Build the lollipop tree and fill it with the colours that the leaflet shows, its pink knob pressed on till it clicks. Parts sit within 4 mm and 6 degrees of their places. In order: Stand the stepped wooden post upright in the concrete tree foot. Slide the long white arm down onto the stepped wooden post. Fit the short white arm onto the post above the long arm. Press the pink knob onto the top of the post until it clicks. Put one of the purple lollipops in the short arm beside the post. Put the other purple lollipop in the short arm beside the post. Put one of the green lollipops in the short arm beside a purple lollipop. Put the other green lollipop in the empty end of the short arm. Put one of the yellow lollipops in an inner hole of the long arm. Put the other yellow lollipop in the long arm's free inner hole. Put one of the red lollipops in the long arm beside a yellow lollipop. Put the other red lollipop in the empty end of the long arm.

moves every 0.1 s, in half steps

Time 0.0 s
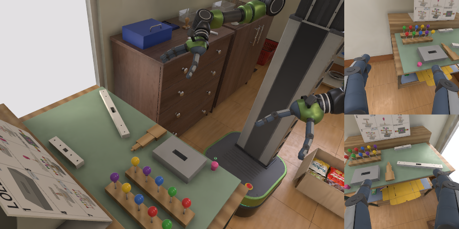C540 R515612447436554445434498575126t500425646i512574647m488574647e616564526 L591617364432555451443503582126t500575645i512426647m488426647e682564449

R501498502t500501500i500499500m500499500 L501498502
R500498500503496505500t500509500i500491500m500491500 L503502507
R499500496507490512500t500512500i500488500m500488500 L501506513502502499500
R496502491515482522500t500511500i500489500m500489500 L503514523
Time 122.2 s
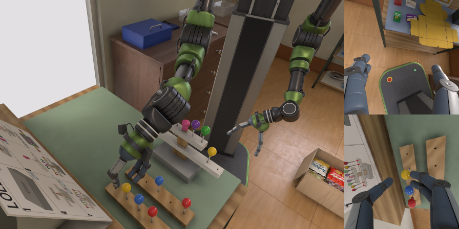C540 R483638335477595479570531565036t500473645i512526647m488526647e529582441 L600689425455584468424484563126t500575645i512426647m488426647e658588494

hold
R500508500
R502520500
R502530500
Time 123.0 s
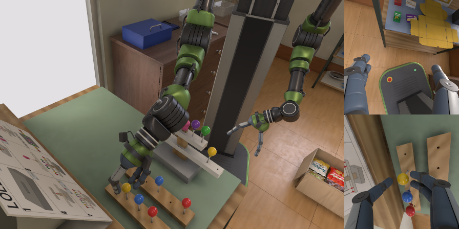C540 R483645334477595479569531565036t500473645i512526647m488526647e529581440 L600689425455584468424484563126t500575645i512426647m488426647e658588494

hold
hold
Rt500504500i500496500m500496500
Ri500495500m500495500
Rt500504500i500495500m500495500
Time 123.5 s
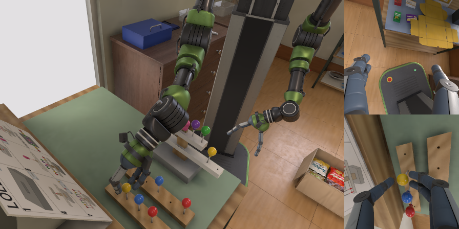C540 R483645334477595479569531565029t500476645i512523647m488522647e529581440 L600689425455584468424484563126t500575645i512426647m488426647e658588494

Rt500504500i500495500m500495500
Rt500504500i500495500m500495500
Rt500504500i500495500m500495500
Rt500504500i500495500m500495500
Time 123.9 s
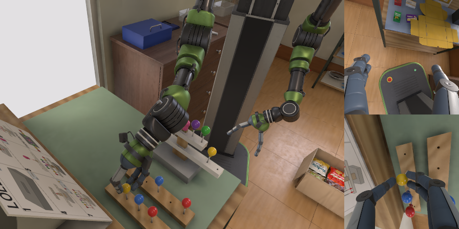C540 R483645334477595479569531565020t500480645i512517647m488517647e529581440 L600689425455584468424484563126t500575645i512426647m488426647e658588494

Rt500504500i500495500m500495500
Rt500499500i500495500m500498500
Rt500507497i500495498m500495498
Rt500515493i500490495m500489495
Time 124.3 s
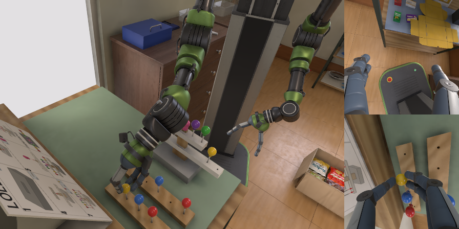C540 R483645334477595479569531565017t500481645i512515647m488515647e529581440 L600689425455584468424484563126t500575645i512426647m488426647e658588494

Rt500522490i500486493m500485493
R500496502i500485494
R500482502t500519492
R499466504m500485494
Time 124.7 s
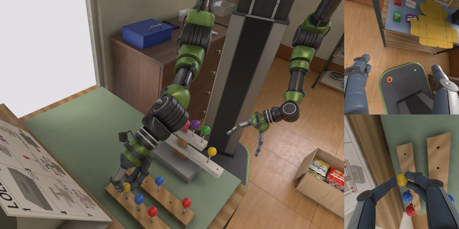C540 R483645334477595479569531565015t500483644i512515646m488515646e529581440 L600689425455584468424484563126t500575645i512426647m488426647e658588494

R500452510495500497500i500485494
R500446525490498491500
R496440554486498489500
R491438582486500489500
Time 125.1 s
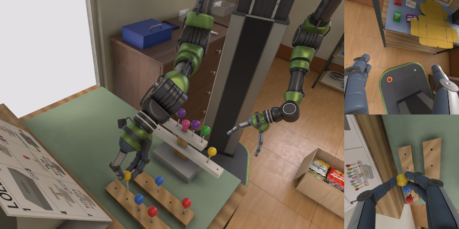C540 R483634340482595473571532563015t500483644i512515646m488515646e529585447 L600689425455584468424484563126t500575645i512426647m488426647e658588494

R489440602492502492500
R488446612499506498500
R492450615507508504500
R498454616513510507500
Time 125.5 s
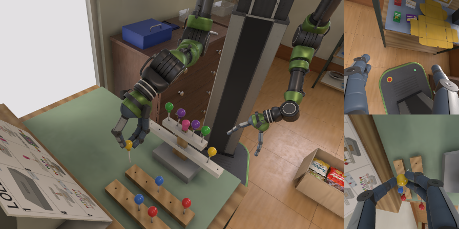C540 R482626357482594472573532561015t500483644i512515646m488515646e532592464 L600689425455583468424484563126t500575645i512426647m488426647e658588494

R506456614517510508500
R514460616519510508500
R525464615517508508500
R538468611515502507500
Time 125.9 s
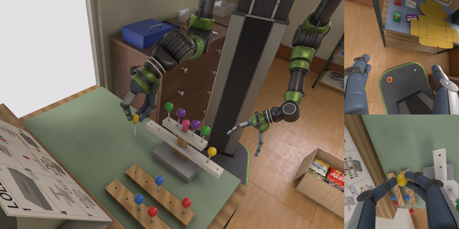C540 R484618377477596482575529560015t500483644i512515646m488515646e536595476 L600689425455584468424484563126t500575645i512426647m488426647e658588494

R557476601509492504500
R572486586501482502500
R577504559492474498500
R570520533486472497500
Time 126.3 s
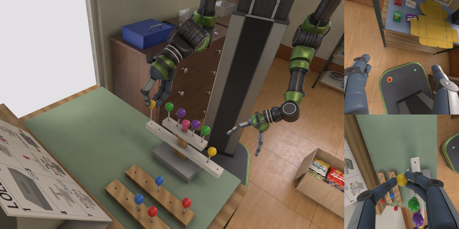C540 R497616393477595480567530568015t500483644i512515646m488515646e542596493 L600689425455583468424484563126t500575645i512426647m488426647e658588494

R550534514489478495500
R530538503493486496500
R513528499
R504514499
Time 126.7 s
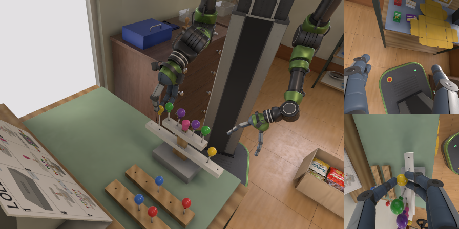C540 R503622394481595474562532572015t500483644i512515646m488515646e544595502 L600689425455583468424484563126t500575645i512426647m488426647e658588494

hold
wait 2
R502502500
R502506500498500500500
R502510499
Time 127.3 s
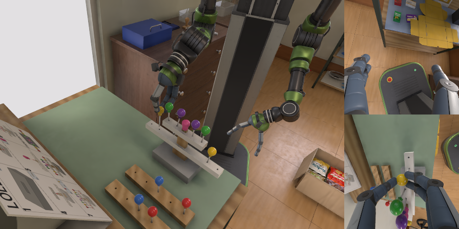C540 R503622394481595474562532572015t500483644i512515646m488515646e544595503 L600689425455583468424484563126t500575645i512426647m488426647e658588494

R502512500
R502512500
R502512500
R502512500
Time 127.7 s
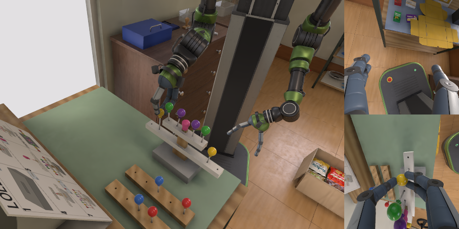C540 R503624393481594473562533571015t500483644i512515646m488515646e544595503 L600689425455584468424484563126t500575645i512426647m488426647e658588494

R500514500
R500514500
R500512502
R501510502t500518493i500484493
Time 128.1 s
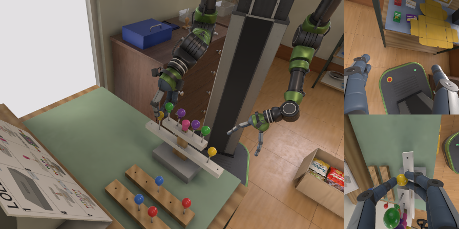C540 R503627393481594473562533572015t500483644i512515646m488515646e544595504 L600689425455584468424484563126t500575645i512426647m488426647e658588494

R501510502
R500508500
hold
R500502500
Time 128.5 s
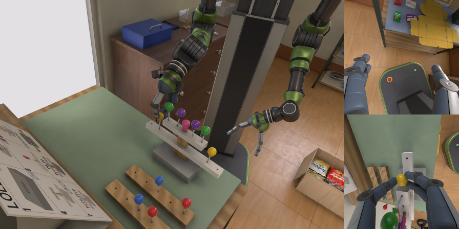C540 R503629393481594473562533571014t500483644i512514646m488515646e544595504 L600689425455583468424484563126t500575645i512426647m488426647e658588494

hold
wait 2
Rt500509497i500492497m500492497
Rt500501500i500499500m500499500
Rt500499500i500502500m500502500
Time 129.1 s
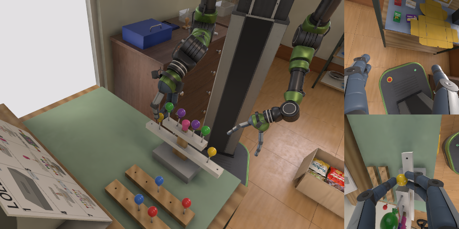C540 R503629393481594473562533571017t500482645i512515646m488515646e544595504 L600689425455583468424484563126t500575645i512426647m488426647e658588494

Rt500498500i500503500m500503500
Rt500497500i500504500m500504500
Rt500492500i500509500m500509500
Rt500492500
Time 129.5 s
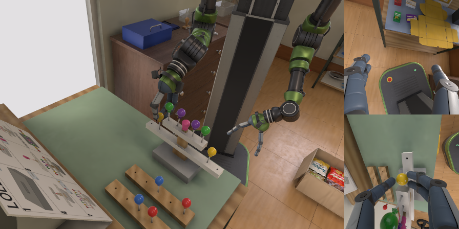C540 R503629393481594473562533571024t500478645i512520646m488520646e544595504 L600689425455583468424484563126t500575645i512426647m488426647e658588494

Rt500495500
hold
hold
R500490502i500501500
R500474502t500500501
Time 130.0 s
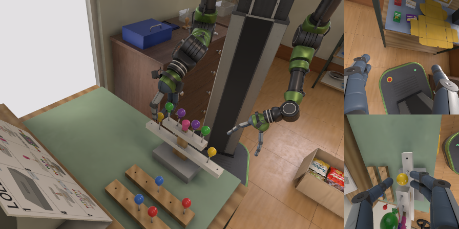C540 R503629393481594473562533571035t500473645i512526646m488526646e544595504 L600689425455583468424484563126t500575645i512426647m488426647e658588494

R501456502
R501444502
R504430507500502498500
R507412514499508494500
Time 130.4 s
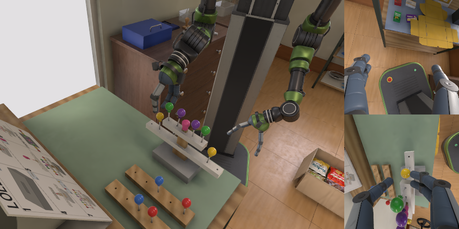C540 R503620394481594473562533571036t500473646i512526646m488526646e544595502 L600689425455583468424484563126t500575645i512426647m488426647e658588494

R513394515498514491500
R518382510496518489500
R527390490494520488500
R535410463494520488500
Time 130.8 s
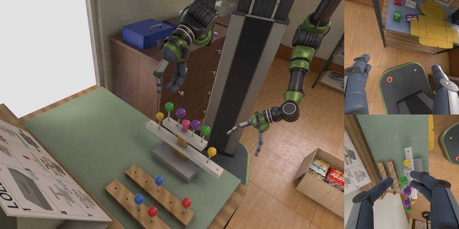C540 R506602396484595473569531565036t500473646i512526646m488526646e542596495 L600689425455583468424484563126t500575645i512426647m488426647e658588494

R540444431496522489500
R544480407497522487500
R543512393497522487500
R540534388495522487500
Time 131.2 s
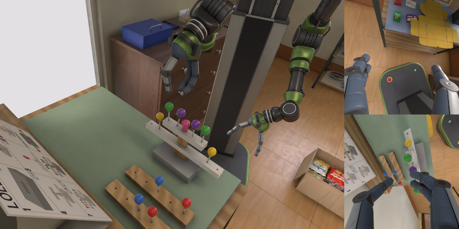C540 R513594383487595472579527554036t500473646i512526646m488526646e540595476 L600689425456584468424484563126t500575645i512426647m488426647e658588494

R536544389495522487500
R531550390495522487500
R527552391493522486500
R525556393493522488500
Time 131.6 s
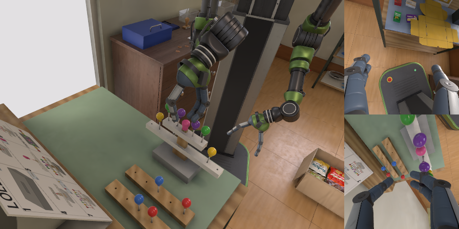C540 R519603360491595471589521540036t500473646i512526646m488526646e540592461 L600689425456584468424484563126t500575645i512426647m488426647e658588494

R524560395493522488500
R522566396495522487500
R521572402495522487500
R517580408493522486500
